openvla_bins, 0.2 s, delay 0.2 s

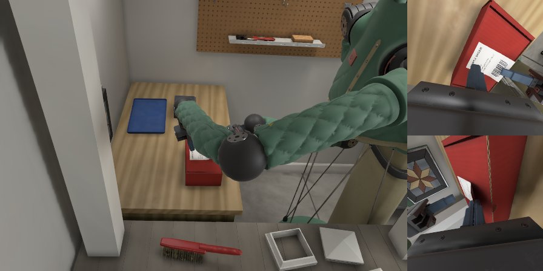R 45 65 1371, -83 55 6, 49 67 57, 0. L -50 51 1334, 10 75 66, 95 -28 17, 0. Base. Camera 1771, 6 -78 -62

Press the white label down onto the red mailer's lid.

128 128 128 128 128 128 0 131 133 137 128 128 128 0 128 128 128
